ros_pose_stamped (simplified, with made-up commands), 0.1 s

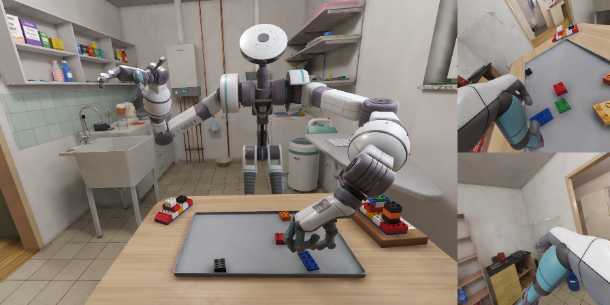R 567 -548 495, 82 20 -54, 45 -80 39, 119, tips 21 -14 152, 30 130 154, 6 130 155. L 882 90 43, 2 -3 -100, -24 97 -3, 25, tips 24 -27 133, 25 -89 135, 9 -54 93. Camera 1380 -53 482, -95 -12 -29, -11 99 -5
right_pose: {position: {x: 0.5673, y: -0.5477, z: 0.4950}, orientation: {x: 0.821, y: 0.308, z: 0.477, w: 0.059}}
right_gripper: {position: 0.1190}
right_thumb: {thumb_x: 0.0213, thumb_y: -0.0136, thumb_z: 0.1519}
right_index: {index_x: 0.0299, index_y: 0.1296, index_z: 0.1536}
right_middle: {middle_x: 0.0057, middle_y: 0.1303, middle_z: 0.1545}
left_pose: {position: {x: 0.8823, y: 0.0899, z: 0.0432}, orientation: {x: -0.122, y: 0.992, z: -0.016, w: 0.006}}
left_gripper: {position: 0.0246}
left_thumb: {thumb_x: 0.0240, thumb_y: -0.0266, thumb_z: 0.1328}
left_index: {index_x: 0.0249, index_y: -0.0893, index_z: 0.1346}
left_middle: {middle_x: 0.0086, middle_y: -0.0540, middle_z: 0.0928}

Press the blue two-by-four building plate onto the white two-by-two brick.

right_pose: {position: {x: 0.5674, y: -0.5476, z: 0.4949}, orientation: {x: 0.821, y: 0.308, z: 0.477, w: 0.059}}
right_thumb: {thumb_x: 0.0212, thumb_y: -0.0135, thumb_z: 0.1519}
left_pose: {position: {x: 0.8823, y: 0.0899, z: 0.0366}, orientation: {x: -0.122, y: 0.992, z: -0.016, w: 0.006}}
left_thumb: {thumb_x: 0.0239, thumb_y: -0.0264, thumb_z: 0.1328}
left_index: {index_x: 0.0246, index_y: -0.0894, index_z: 0.1346}
left_middle: {middle_x: 0.0082, middle_y: -0.0540, middle_z: 0.0921}
